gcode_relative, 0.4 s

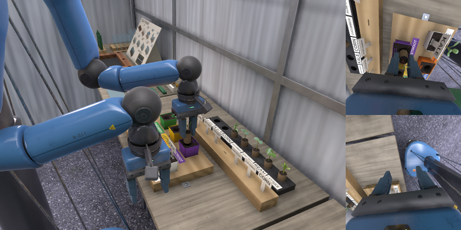R 259 -222 1002, 0 0 -100, -98 -17 0, 67. L 428 34 971, 0 1 -100, -99 -17 0, 25. Base. Camera 218 -656 1457, 20 84 -50, 97 -23 -1

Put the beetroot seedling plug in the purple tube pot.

T2 G91 G1 X0.0 Y0.0 Z-4.8 A0.0 B0.0 C0.0 S23.8
